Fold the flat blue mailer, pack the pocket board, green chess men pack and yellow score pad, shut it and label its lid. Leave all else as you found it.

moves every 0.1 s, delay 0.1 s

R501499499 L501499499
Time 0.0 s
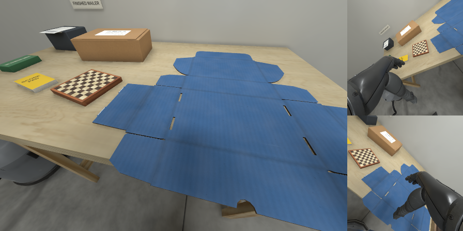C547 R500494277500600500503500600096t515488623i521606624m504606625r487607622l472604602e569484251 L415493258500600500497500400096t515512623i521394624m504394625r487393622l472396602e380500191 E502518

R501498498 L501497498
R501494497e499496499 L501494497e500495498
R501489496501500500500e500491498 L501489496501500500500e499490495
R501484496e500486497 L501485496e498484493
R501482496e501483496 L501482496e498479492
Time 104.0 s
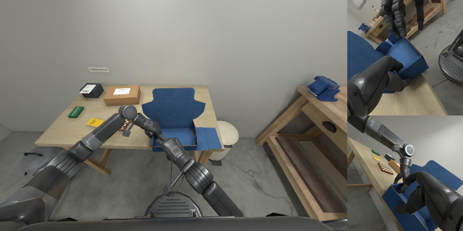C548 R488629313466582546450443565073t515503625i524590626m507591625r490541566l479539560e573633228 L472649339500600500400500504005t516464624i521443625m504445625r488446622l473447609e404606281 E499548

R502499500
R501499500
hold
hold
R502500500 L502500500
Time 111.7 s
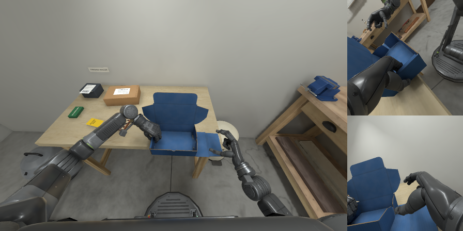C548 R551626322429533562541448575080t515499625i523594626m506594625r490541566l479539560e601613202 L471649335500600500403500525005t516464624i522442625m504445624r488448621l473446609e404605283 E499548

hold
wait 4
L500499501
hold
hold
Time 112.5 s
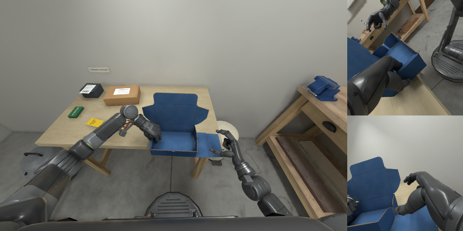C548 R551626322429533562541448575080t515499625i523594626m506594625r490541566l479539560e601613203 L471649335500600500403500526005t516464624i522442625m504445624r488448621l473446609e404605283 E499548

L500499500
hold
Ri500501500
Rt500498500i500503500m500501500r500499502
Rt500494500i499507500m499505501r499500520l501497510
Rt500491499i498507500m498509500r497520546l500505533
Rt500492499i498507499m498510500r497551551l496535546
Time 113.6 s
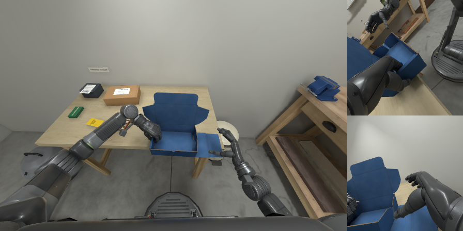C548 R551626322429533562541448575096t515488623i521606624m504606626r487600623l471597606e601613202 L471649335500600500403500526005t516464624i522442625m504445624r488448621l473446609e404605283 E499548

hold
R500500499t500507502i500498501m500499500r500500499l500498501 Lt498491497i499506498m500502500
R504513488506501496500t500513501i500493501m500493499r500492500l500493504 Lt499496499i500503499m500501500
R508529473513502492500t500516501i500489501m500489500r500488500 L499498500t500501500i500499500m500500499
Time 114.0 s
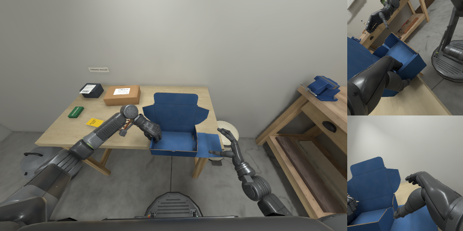C548 R551627321429533562541447575096t515491624i521604625m504605626r488604621l472601604e601613202 L471649335500600500403500526005t516464624i521442625m504445625r488448621l473446609e404605283 E499548

R512541462517503489500t500512500i500487500m500488500r500488500l500492503 L500481500t500501500m500499499r500499500l500499500
R512543459518503489500t500505500i500489500m500488500r500488500l500490503 L500460500t500502500i500498500m500498500r500497500l500497500e493485509
R512544461518503489500t500505500i500495500m500489500r500495500l500494502 L506450501501499500500t500502500i500498500m500497500r500497500l500497500
R510545464517503490500t500504500i500495500m500495500r500495500l500498500 L513456502501496500500t500504500i500495500m500495500r500494500l500494500
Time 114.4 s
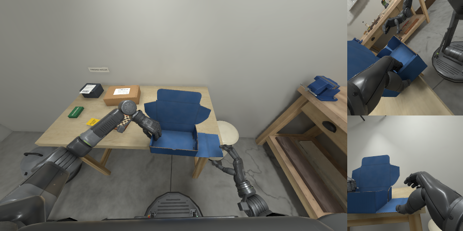C548 R556642308436527572534427559069t515505624i521589625m504590625r488589621l473586610e601610198 L471639335500600500403500525010t516466625i521440625m504443624r488446621l473444609e403603284 E499548

R507546474514504495500t500502500i500499500m500501500r500497500 L529473504503492499500t499509500i500490500m500489501r500489500l498486500
R502548485511505501500t501512500i500493500m500498500 L542490506505488499500t499514500i500486500m500486501r500485500l500485501
R497548498508507507500t500501500i501500500m500499500 L545506506505487499500t499516500i500484500m500482501r500483501l500482500
R493549506505508510500t500509500i500495500m500496500l499504498 L540515505504489499500t500517500i500483500m500482500r500480501l499480500
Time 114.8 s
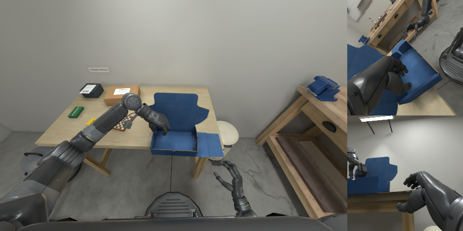C548 R559660298442516580534416542057t515513625i521584625m504586625r488585622l474583611e593617200 L484630337500600505401500514034t515478625i521427625m504430625r488432621l472429610e406600289 E499548

R492533507502506508500t500495500i500501500m500499500 L524528504503493499500t500518500i500483500m500483500r500484501l500481498
R495515505t500496500 L510538502t500515500i500486500m500485500r500482500l501486497
L501532501l501492497
L499515499r500493499
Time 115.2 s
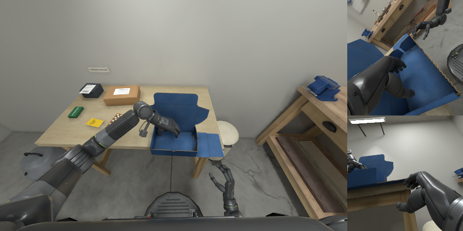C548 R557671300446508584545418536059t515511625i521584625m504584625r488585622l473583611e581627210 L492642338501600508400500505076t515498625i522407626m504408626r488409622l472407608e412606288 E499548

R500499500500500500500
hold
Ll500501501
R500500503 L500503501
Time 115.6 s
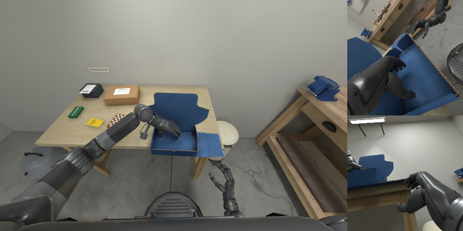C548 R557671300446508584545418536060t515510624i521584625m504584625r488585622l473583611e581627210 L492644338501600509400500506080t515501625i522405626m504406626r488405621l472404606e412607287 E499548

R501500511 L501513501l500500501
R502500518 L502520500
R503500521 L501521500500499500500
R503500521 L501516500500499500500
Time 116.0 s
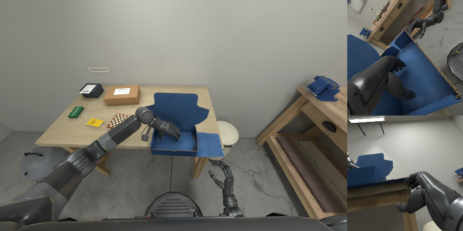C548 R558671305446508584545418536060t515510624i521584625m504584625r488585622l473583611e581628213 L493649338501600509400500505080t515501625i522405626m504406626r488405621l472405607e413609286 E499548

R502500521 L500513500
R501500518 L500510500
R501500511 L499508500t500501500
Lt500496500i499502500m500501499
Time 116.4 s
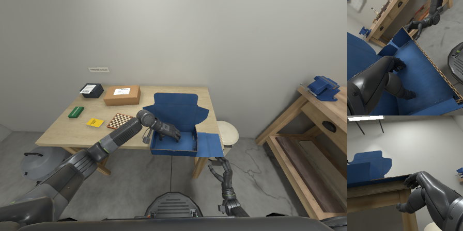C548 R559671313446508584545418536060t515510624i521584625m504584625r488585622l473583611e581630219 L493652338501600509400501505081t515502625i522406626m504406626r488405621l472406607e414610285 E499548

Lt500491501i499504501m500502500
Lt500490501i499505501m500502500
Lt500492501i500503500
Lt500493501
Lt501494501i500503500m500499500
R499500502 Lt500495501i500502501
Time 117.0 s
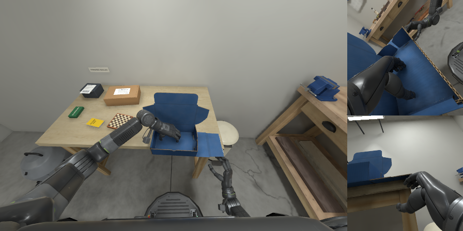C548 R559671313446508584544418536060t515510624i521584625m504584625r488585622l473583611e581630220 L493652338501600509400500505079t515501624i521406625m504408625r488405621l472406607e414610285 E499548

Lt500496500
Lt500497500i500501500
Lt500493500i500503500
Lt500494501
R500499501 Lt500495501i499502501
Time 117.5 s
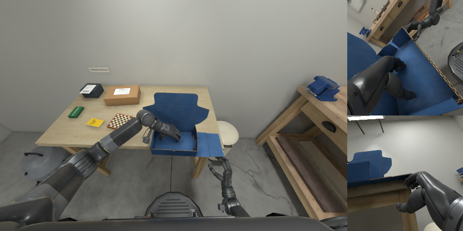C548 R559671313446508584544418536060t515510624i521584625m504584625r488585622l473583611e580630220 L493652338501600509400501505080t515502624i521406625m504407625r488405621l472406607e414610285 E499548

R501491501 Lt500496501
R502480502501502501500 Lt500497500i500501500m500499500
R501471503501504501500 Lt500496500i500501500
R497467503502504501500 Lt500494501i500502500m500501500
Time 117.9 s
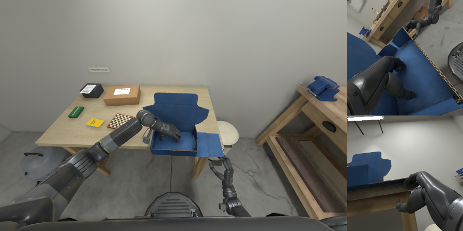C548 R559666313448507585546418535060t515510624i521584625m504584625r488585622l473583611e582629217 L493652338501600509400501505080t515502624i521406626m504407625r488405621l472406607e414610285 E499548

R496466503500500498500 Lt500495501m500501500
R495466503498496495500 Lt500496501i500501500m501500500
R495468503496491492500 Lt500497500m500499500
R493471504495488490500
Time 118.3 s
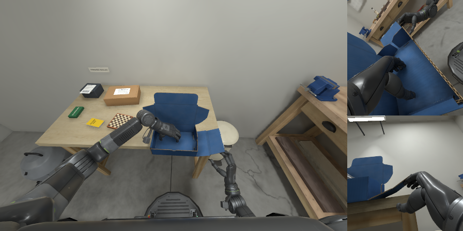C548 R558654314447510584542417537059t515510624i521583626m504584625r488585622l473583611e585625209 L493652338501600509400501505080t515502624i521406625m504407625r488405621l472406607e414610285 E499548

R493473507495483486500
R494475510496478482500i501502500 Lt500497500
R494476512497476479500
R492478513497477479500 Lt500498501
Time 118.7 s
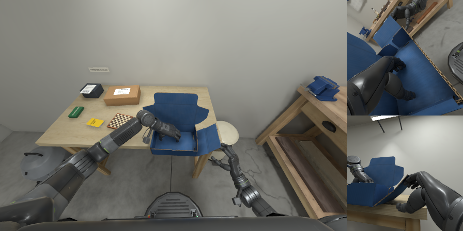C548 R555644316432527568514414549059t515510625i521583625m504584625r488585622l473583611e602616210 L493652338501600509400501505081t515502624i521406625m504406625r488405621l472406607e414610285 E499548

R489480514498480481500
R487481516499481482500 Li499500500
R486483517500482482500
R485484517500483482500 Lt500497500
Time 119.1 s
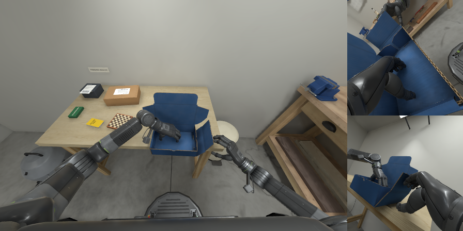C548 R550637320426547547477416549060t515510625i521584625m504584625r488585622l473583611e620603224 L493652338501600509400501505081t515502624i521407625m504406625r488405621l472406607e414610285 E499548

R485486519503478483500i500502500e515480548 Lt500496500
R485488522507470484500e503493554
R487491523508468485500e494502555
R487494520507472487500 Lt500497501
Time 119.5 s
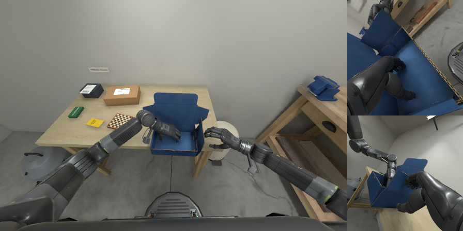C548 R544632327426562526445422530060t515510625i521584625m504584625r488585622l473583611e627595243 L493652338501600509400501505081t515502624i521406625m504406625r488405621l472406607e414610285 E499548

R483496516505476492500
R478499513503478496500
R474504509500485498500
R472508506500493498500i499501500
